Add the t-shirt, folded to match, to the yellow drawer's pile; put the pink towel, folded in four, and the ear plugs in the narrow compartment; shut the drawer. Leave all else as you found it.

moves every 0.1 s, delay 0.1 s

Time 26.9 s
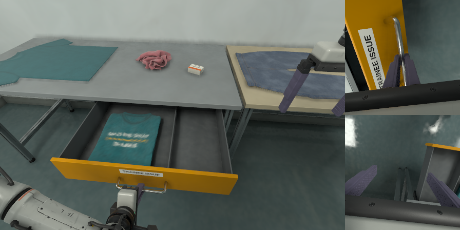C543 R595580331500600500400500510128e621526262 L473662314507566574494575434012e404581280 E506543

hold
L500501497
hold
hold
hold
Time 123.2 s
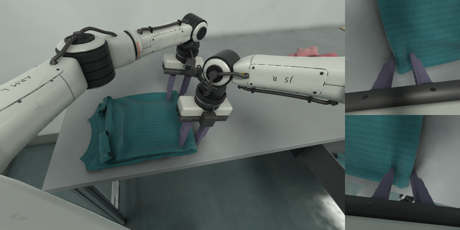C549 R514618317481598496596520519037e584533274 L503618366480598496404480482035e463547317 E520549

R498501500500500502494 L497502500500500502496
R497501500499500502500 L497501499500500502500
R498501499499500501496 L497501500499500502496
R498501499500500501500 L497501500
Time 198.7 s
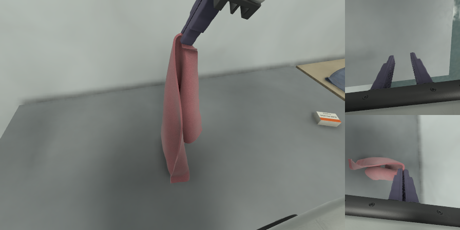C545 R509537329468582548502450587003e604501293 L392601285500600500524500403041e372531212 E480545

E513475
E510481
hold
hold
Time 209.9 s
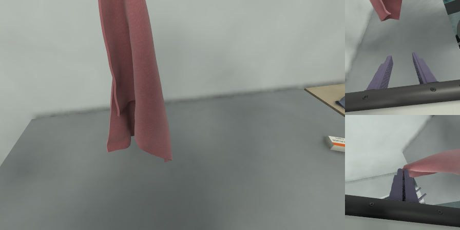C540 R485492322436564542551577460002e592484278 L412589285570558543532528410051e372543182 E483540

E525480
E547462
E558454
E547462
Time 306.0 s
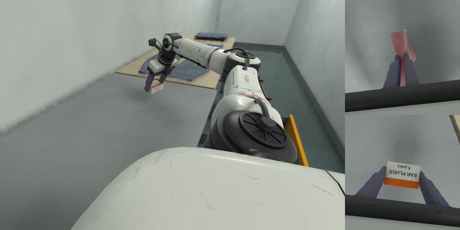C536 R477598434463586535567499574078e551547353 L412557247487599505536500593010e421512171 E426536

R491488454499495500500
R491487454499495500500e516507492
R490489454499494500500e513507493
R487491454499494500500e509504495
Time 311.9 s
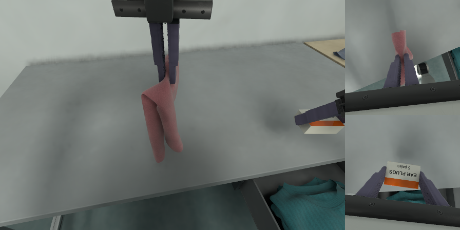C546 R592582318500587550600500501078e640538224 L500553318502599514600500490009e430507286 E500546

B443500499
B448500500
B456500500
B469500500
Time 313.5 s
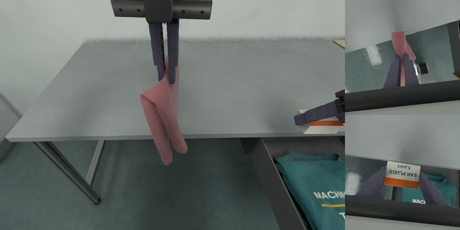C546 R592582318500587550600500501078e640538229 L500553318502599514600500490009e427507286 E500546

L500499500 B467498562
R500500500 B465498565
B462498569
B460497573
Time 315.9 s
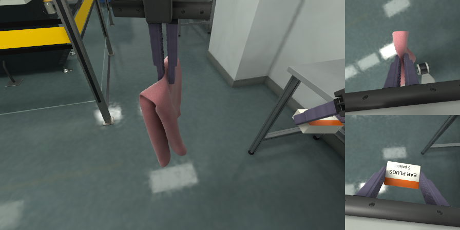C546 R592582318500587550600500501078e640538230 L500553318501599514600500491009e428507287 E500546

B476499544
B479499538
B482500533
B485500527
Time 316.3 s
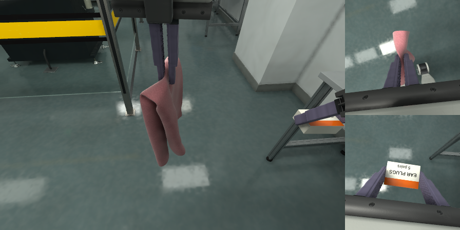C546 R592582318500587550600500501078e640538229 L500553318501599514600500491009e428507288 E500546

B489500521
R501500500 L501500500 B492500515
L502500501500500500500 B496500509
R501500499
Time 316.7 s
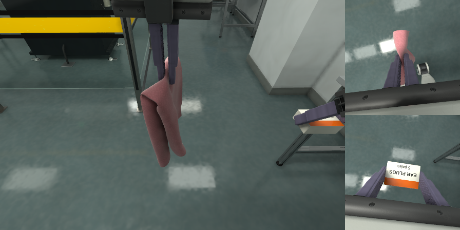C546 R592582318500587550600500501078e640538228 L500553318501599514600500491009e429507289 E500546

hold
L500500500
hold
hold
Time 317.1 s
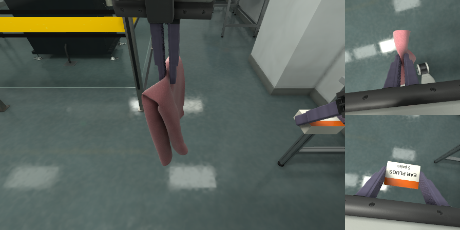C546 R592582318500587550600500501078e640538228 L500553318501599514600500490009e430507290 E500546

hold
hold
hold
hold
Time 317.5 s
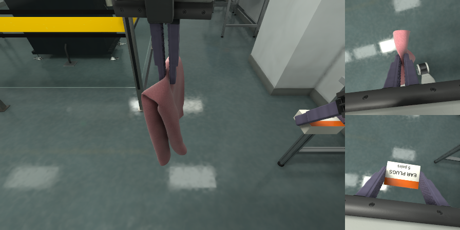C546 R592582318500587550600500501078e640538228 L500553318501599514600500490009e430507290 E500546

hold
hold
hold
hold
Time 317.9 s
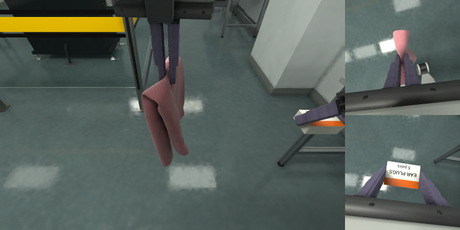C546 R592582318500587550600500501078e640538228 L500553318501599514600500490009e430507290 E500546

hold
hold
hold
hold
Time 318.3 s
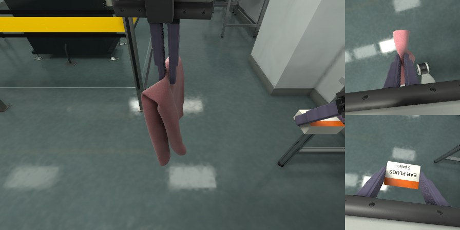C546 R592582318500587550600500501078e640538228 L500553318501599514600500490009e430507290 E500546

hold
hold
hold
hold
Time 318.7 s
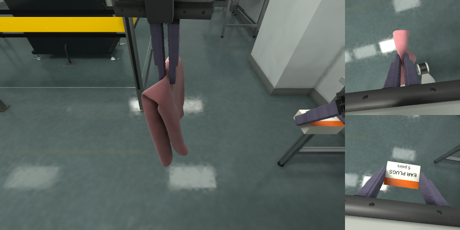C546 R592582318500587550600500501078e640538228 L500553318501599514600500490009e430507290 E500546

hold
hold
hold
hold
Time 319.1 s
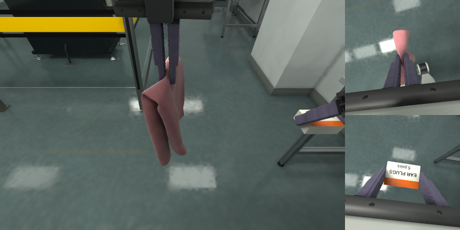C546 R592582318500587550600500501078e640538228 L500553318501599514600500490009e430507290 E500546

hold
hold
hold
hold
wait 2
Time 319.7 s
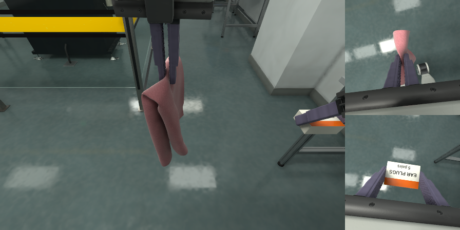C546 R592582318500587550600500501078e640538228 L500553318501599514600500490009e430507290 E500546

B498500500
B492500502
B485500503
B478500505
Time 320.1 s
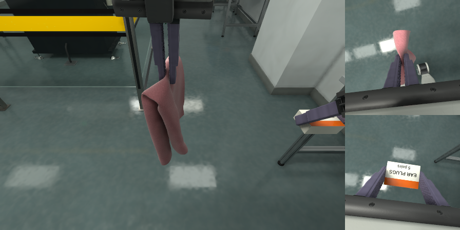C546 R592582317500587550600500501078e640538227 L500553318501599514600500490009e430507289 E500546

B472500506
B466500507
B460500508
B455499510
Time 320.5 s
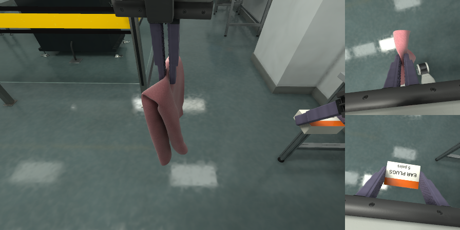C546 R592582317500587550600500501078e640538227 L500553318501599514600500490009e430507289 E500546

B450499511
B445499512
B441500513
B437499514
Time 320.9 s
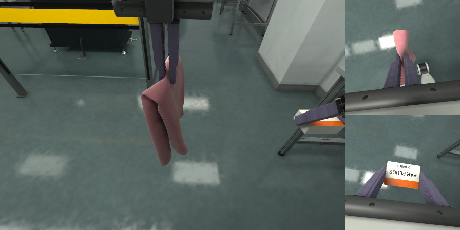C546 R592582318500587550600500501078e640538228 L500553318501599514600500490009e430507289 E500546

B434499514
B432499514
B431499515
B429499515
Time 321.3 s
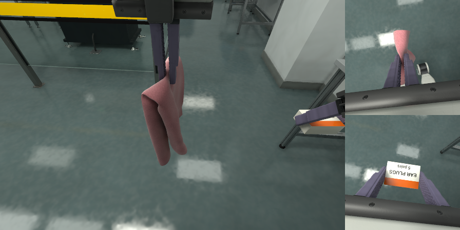C546 R592582318500587550600500501078e640538228 L500553318502599514600500490009e430507290 E500546

B428499515
B428499516
B429499516
B430499515
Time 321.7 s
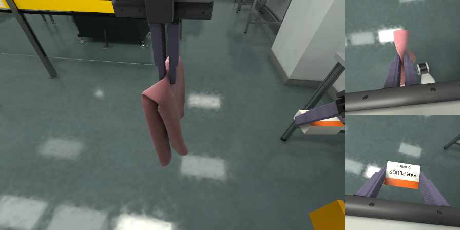C546 R592582318500587550600500501078e640538228 L500553318502599515600500490009e430507290 E500546

B432499514
B435499514
B438499514
B441500513
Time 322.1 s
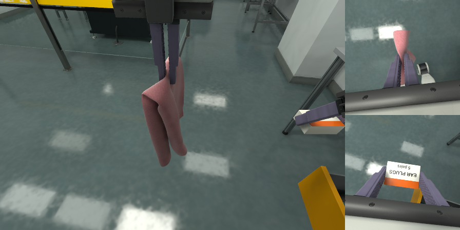C546 R592582318500587550600500501078e640538228 L500553318502599515600500490009e430507290 E500546

B445500512
B450499511
B456499509
B461500508
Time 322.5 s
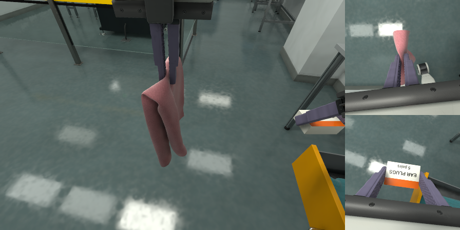C546 R592582318500587550600500501078e640538228 L500553318502599515600500490009e430507290 E500546

B466500507
B472500506
B479500505
B486500503
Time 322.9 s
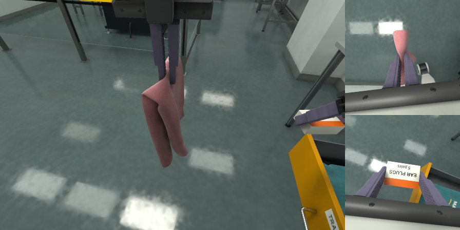C546 R592582318500587550600500501078e640538228 L500553319501599515600500490009e430507290 E500546

B492500502
B498500500
B501500495
B502500489
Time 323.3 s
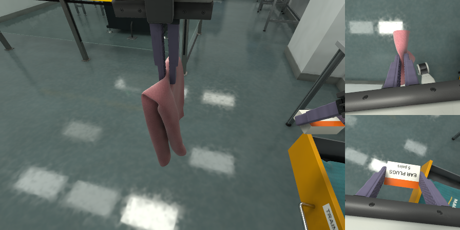C546 R592582317500587550600500501078e640538228 L500553318502599515600500490009e430507289 E500546

B502500483
B502500477
L501500500 B503500471
R501500499 B504500465
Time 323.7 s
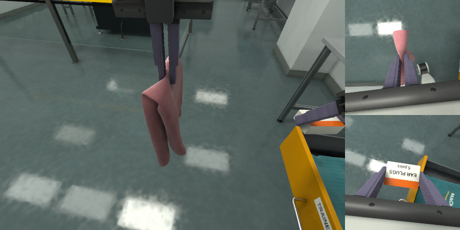C546 R592582318500587550600500501078e640538228 L500553318501599514600500490009e430507290 E500546

B505500460
B506500455
L500500500500501500500 B507499449
B507499444
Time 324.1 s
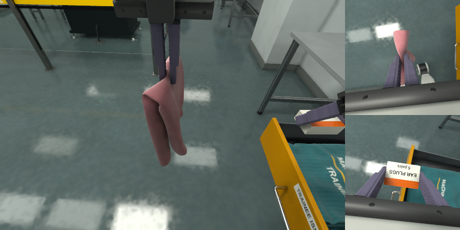C546 R592582317500587550600500501078e640538227 L500553318501599514600500490009e430507290 E500546

L501500500 B508500440
B508500437
R500500500 B509499433
B509499429
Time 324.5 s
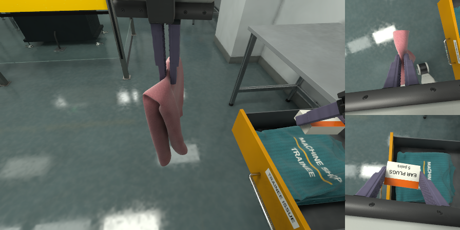C546 R593582317500587550600500501078e641538227 L500553319501599514600500490009e430507290 E500546

B509499425
B510499423
L501499499 B510500421
R501500500 B511500419
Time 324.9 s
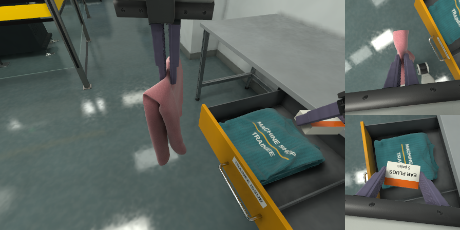C546 R592582317499587550600500501078e640538227 L500553318501599514600500490009e430507289 E500546

B511499417
B511499416
B511499416
B511499416
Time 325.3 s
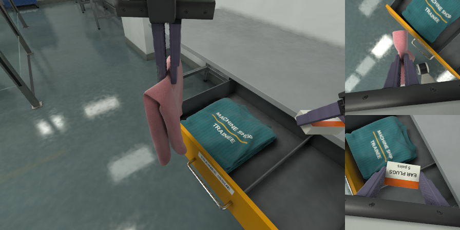C546 R593582317499587550600500501078e640538227 L501553318501599514600500490009e430507290 E500546

B511499416
B510499416
L500500500 B510499417
B510499419
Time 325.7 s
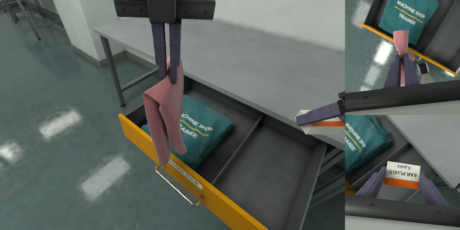C546 R593582317499587550600500501078e640538227 L501553318501599514600500490009e430507290 E500546

B510500422
B510500424
B510499427
B509499430
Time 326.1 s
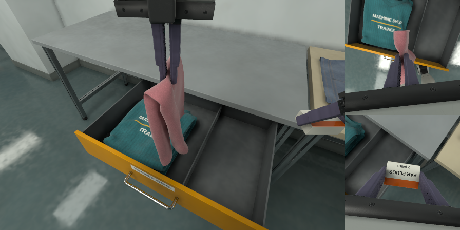C546 R593582317500587550600500501078e640538227 L501553318501599514600500490009e430507290 E500546

B509499434
B508500437
R499500500 B507500441
B507500446
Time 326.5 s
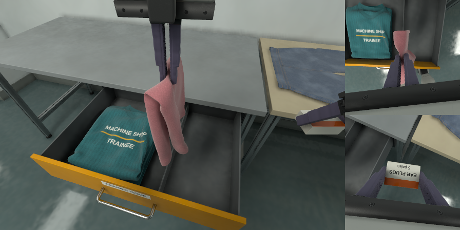C546 R593582317499587550600500501078e640538227 L501553318501599514600500490009e430507290 E500546

L499499500 B507500452
B506500457
B505499462
R500500500 B504499467
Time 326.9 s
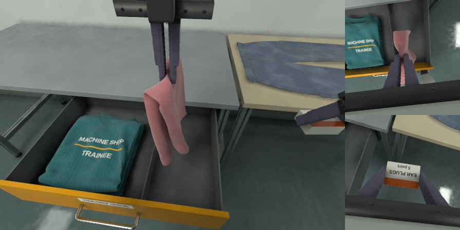C546 R593582317499587550600500501078e640538227 L500553319501599514600500490009e430507290 E500546

B503500473
R499500501 B503500479
B502500485
L499500500 B501500490
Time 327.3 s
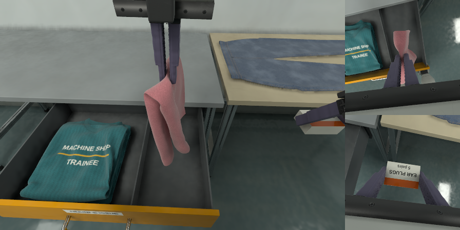C546 R592582317500587550600500501078e640538227 L500553319501599514600500490009e430507290 E500546

R499500500
hold
L500500500
hold
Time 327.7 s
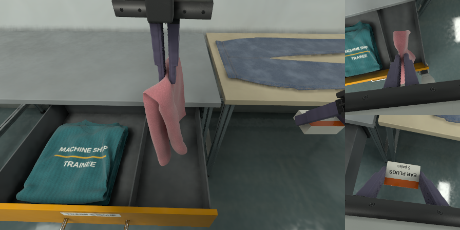C546 R592582318500587550600500501078e640538228 L500553318501599514600500490009e430507290 E500546

hold
hold
hold
hold
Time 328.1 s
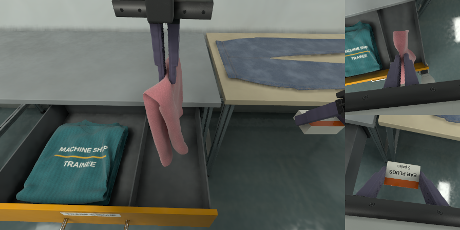C546 R592582318500587550600500501078e640538228 L500553318501599514600500490009e430507290 E500546

hold
hold
hold
hold
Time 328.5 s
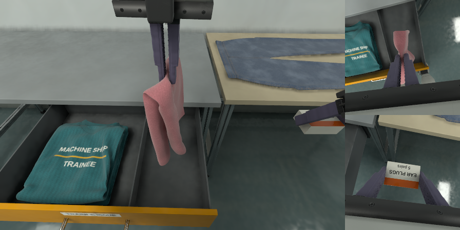C546 R592582318500587550600500501078e640538228 L500553318501599514600500490009e430507290 E500546

hold
hold
hold
hold
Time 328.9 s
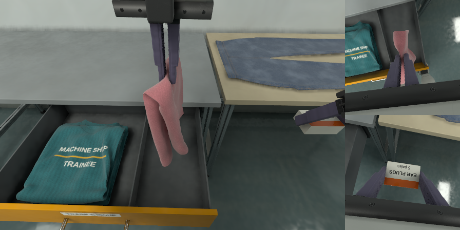C546 R592582318500587550600500501078e640538228 L500553318501599514600500490009e430507290 E500546

hold
hold
hold
hold
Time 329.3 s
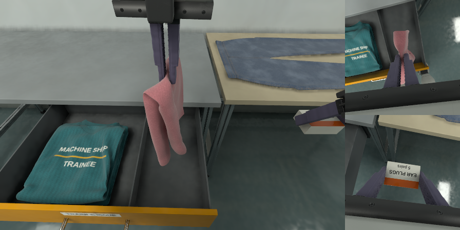C546 R592582318500587550600500501078e640538228 L500553318501599514600500490009e430507290 E500546

hold
hold
hold
hold
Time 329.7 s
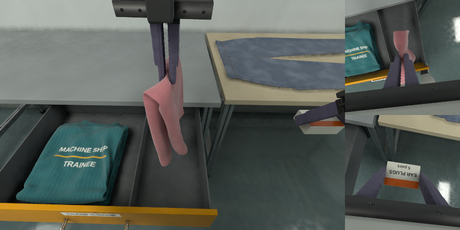C546 R592582318500587550600500501078e640538228 L500553318501599514600500490009e430507290 E500546

hold
hold
hold
hold
